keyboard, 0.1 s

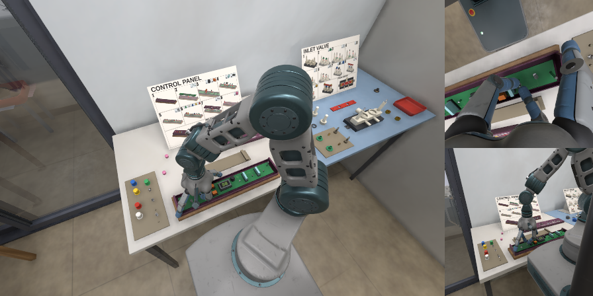R -83 692 313, 0 100 0, -74 0 67, 5, tips 0 -12 157, 108 0 150, 0 12 157, -108 0 150. Base. Head -23 52. Camera 759, 0 79 61, 100 0 0

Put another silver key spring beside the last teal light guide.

> f3 x5
